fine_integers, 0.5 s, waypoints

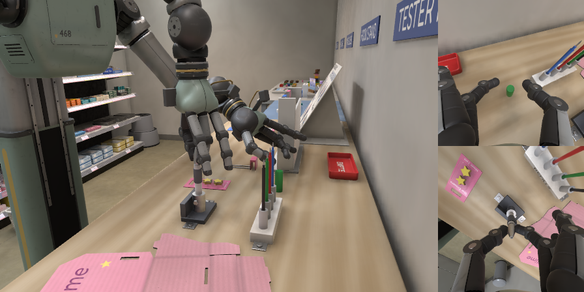R 555 -163 948, 0 0 -100, 82 -57 0, 8, tips 0 -13 144, 23 77 145, 0 13 146, -23 82 144. L 675 7 905, 76 -29 -59, -36 -93 0, 40, tips 0 30 145, 23 -101 130, 0 -28 146, -23 -101 130. Camera 838 -689 1134, -39 88 -27, 92 40 -3
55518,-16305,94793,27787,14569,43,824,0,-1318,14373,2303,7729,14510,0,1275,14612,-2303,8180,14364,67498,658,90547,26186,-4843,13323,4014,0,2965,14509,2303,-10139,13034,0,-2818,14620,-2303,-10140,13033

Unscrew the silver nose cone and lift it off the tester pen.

55453,-16307,94856,30649,6792,11,1374,0,-1683,14388,2303,7737,14503,0,1552,14564,-2303,8331,14350,67479,676,90558,26179,-4842,13324,4034,0,3002,14514,2303,-10288,12890,0,-2830,14614,-2303,-10289,12890
